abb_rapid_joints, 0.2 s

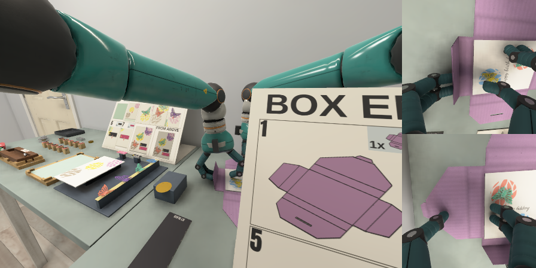R joints 86 37 -77 47 91 -78 -137, 613 -210 20, -3 2 -100, -96 27 3, 75, tips 0 -46 146, 12 46 147, -12 46 147. L joints 93 6 -77 39 -88 74 -58, 536 -105 17, -5 -16 -99, -30 -94 17, 44, tips 0 31 129, 12 -30 131, -12 -30 131. Torso joints 468. Base. Camera 200 -9 262, 95 -9 -30, -10 -100 0
T_ROB_R: MoveAbsJ [85.7,37.2,-77.1,47.2,90.9,-78.1,-137.3], vmax, fine, tool0;
T_ROB_R: g_MoveTo 75.2;
T_ROB_R: Set_thumb [0.0,-46.4,145.8];
T_ROB_R: Set_index [11.5,45.8,146.6];
T_ROB_R: Set_middle [-11.5,46.0,146.6];
T_ROB_L: MoveAbsJ [92.6,5.7,-76.8,38.5,-88.4,73.6,-58.3], vmax, fine, tool0;
T_ROB_L: g_MoveTo 43.9;
T_ROB_L: Set_thumb [0.0,30.9,129.3];
T_ROB_L: Set_index [11.5,-29.8,130.9];
T_ROB_L: Set_middle [-11.5,-30.4,130.8];
Set_torso [467.8];
Set_base [0.0,0.0,0.0];

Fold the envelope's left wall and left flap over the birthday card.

T_ROB_R: MoveAbsJ [85.3,37.6,-77.3,48.4,90.3,-76.8,-136.5], vmax, fine, tool0;
T_ROB_R: g_MoveTo 73.7;
T_ROB_R: Set_thumb [0.0,-46.6,145.9];
T_ROB_R: Set_index [11.5,44.4,147.4];
T_ROB_R: Set_middle [-11.5,45.4,146.6];
T_ROB_L: MoveAbsJ [92.0,4.9,-77.0,36.7,-88.5,73.0,-59.7], vmax, fine, tool0;
T_ROB_L: g_MoveTo 43.6;
T_ROB_L: Set_thumb [0.0,30.8,129.4];
T_ROB_L: Set_index [11.5,-29.5,130.9];
T_ROB_L: Set_middle [-11.5,-29.3,130.8];
Set_base [-0.1,0.0,0.0];
